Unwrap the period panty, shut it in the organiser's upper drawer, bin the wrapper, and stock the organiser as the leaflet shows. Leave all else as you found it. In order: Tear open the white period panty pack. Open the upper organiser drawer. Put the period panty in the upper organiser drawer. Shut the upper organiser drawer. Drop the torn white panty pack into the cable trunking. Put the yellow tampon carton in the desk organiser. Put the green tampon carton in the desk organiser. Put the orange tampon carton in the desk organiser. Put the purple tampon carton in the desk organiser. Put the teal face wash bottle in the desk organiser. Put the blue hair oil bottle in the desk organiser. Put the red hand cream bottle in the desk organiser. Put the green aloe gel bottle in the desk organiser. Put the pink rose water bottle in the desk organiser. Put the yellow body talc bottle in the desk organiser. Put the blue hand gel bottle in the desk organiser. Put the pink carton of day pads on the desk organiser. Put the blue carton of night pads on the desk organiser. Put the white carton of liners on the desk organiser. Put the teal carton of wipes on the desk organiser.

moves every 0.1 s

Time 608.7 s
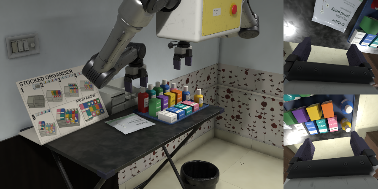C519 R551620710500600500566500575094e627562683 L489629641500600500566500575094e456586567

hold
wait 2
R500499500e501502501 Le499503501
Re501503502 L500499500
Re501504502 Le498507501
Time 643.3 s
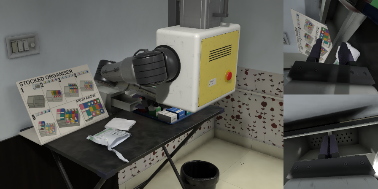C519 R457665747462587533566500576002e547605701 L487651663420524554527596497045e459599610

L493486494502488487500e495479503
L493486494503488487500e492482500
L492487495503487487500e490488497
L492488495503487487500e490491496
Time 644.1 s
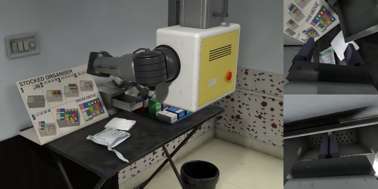C519 R457665747462587533566500576002e547605701 L481642658421556525561576522079e451590607

L494502495503488487500e491494495
L494503495503488487500e491493495
L494503495502488487500e490493494
L494503495502488487500e491494494
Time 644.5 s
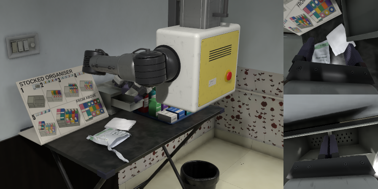C519 R457665747462587533566500576002e547605701 L478643656430570514569562537079e446587605

L495503495503488487500e490493493
L495503495503488487500e489490493
L494504496503488487500e489492492
L495504496503488487500e489494491
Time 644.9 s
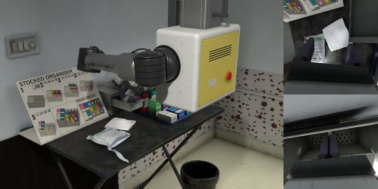C519 R457665747462587533566500576002e548605701 L476644654443582505572546552079e442584601

L495504495503488487500e488500489
L495505495502488487500e486507486
L495506495502488487500e486510485
L496506496503488487500
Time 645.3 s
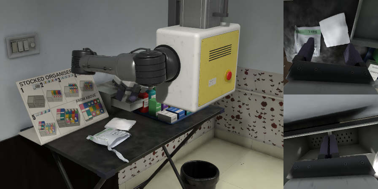C519 R457665747462587533565500576002e547605701 L474646652461592499568530567079e436585596

L496508496503487487500
L496511496503488486500
L495515496503488487500
L495517496502488487500e491524480
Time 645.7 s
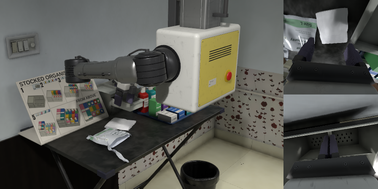C519 R457665747462587533566500576002e548605701 L472651650480598498558513580079e431593588

L496518497502489487500e493526480
L496518497503489489500
L497514498502491492500
L498509498501494494500
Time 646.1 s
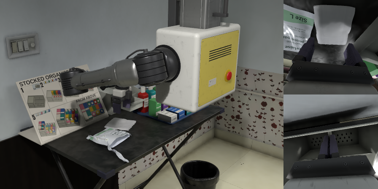C519 R457665747462587533566500576002e547605701 L470658649497600499546502589079e428602581

L499504500
hold
hold
L499505501501499500500
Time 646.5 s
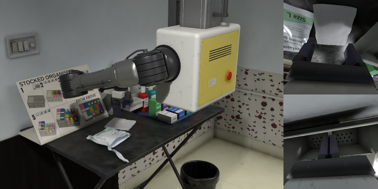C519 R457665747462587533566500576002e547605701 L470659649500600499544501590079e428603580

L498512501501498499500
L496521502500496499500
L495526503500495500500
L497527503500496500500
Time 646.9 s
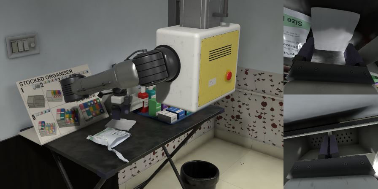C519 R457665747462587533565500576002e547605701 L469668650501600500539500592079e429608579

L498523502500497500500
L499519501
L500515501
L500510500
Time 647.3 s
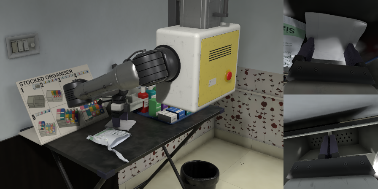C519 R457665747462587533566500576002e547605701 L468676650501600500536500593079e432613579

L500506500
hold
hold
L500504499500500500490
L500504499500500500490
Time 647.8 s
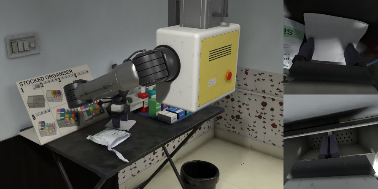C519 R457665747462587533565500576002e547605701 L468677650501600500537499593078e432613579

L500504499500499500490
L500504499500499500490
L500504499500500500490
L500504499500500500490
